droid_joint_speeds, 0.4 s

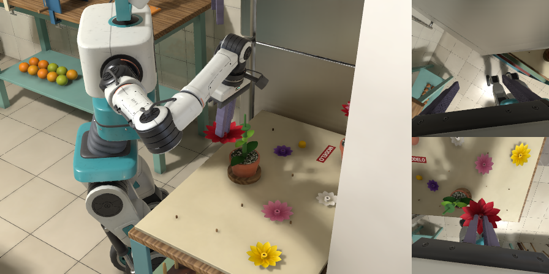R joints 119 75 -96 122 -62 104 -84, 312 -300 1056, -12 11 -99, -70 -71 1, 15. L joints 146 55 -117 105 124 -103 46, 378 287 1155, 0 0 -100, 0 -100 0, 128. Torso joints 359. Base. Camera 145 -1532 1890, 8 82 -57, 99 -12 -3

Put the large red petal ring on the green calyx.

[0.04, -0.24, 0.09, -0.21, 0.11, 0.06, 0.09, 0.91, 0.00, 0.00, 0.00, 0.00, 0.00, 0.00, 0.00, 0.00, 0.000, 0.000, 0.000, 0.000]
